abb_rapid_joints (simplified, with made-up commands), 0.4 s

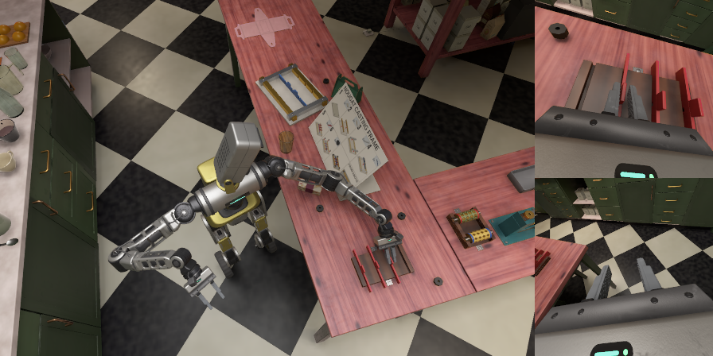R joints 64 83 -37 138 -111 67 45, 434 -267 1216, 83 18 -53, 21 -98 0, 46. L joints 45 51 -25 56 -98 51 -37, 635 486 991, 76 -20 -61, -26 -97 0, 15. Torso joints 472. Base. Camera 752 -176 2547, -44 22 -87, 51 86 -3
T_ROB_R: MoveAbsJ [64.2,83.4,-36.8,137.9,-111.0,67.5,45.3], v10, fine, tool0;
T_ROB_R: g_MoveTo 46.3;
T_ROB_L: MoveAbsJ [45.4,51.3,-24.9,55.8,-98.4,50.5,-37.3], v10, fine, tool0;
T_ROB_L: g_MoveTo 14.6;
Set_torso [472.3];
Set_base [0.0,0.0,0.0];

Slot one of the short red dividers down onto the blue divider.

T_ROB_L: MoveAbsJ [45.6,51.5,-24.9,56.1,-98.5,50.9,-36.8], v10, fine, tool0;
T_ROB_L: g_MoveTo 0.0;
Set_base [-0.1,0.0,0.0];
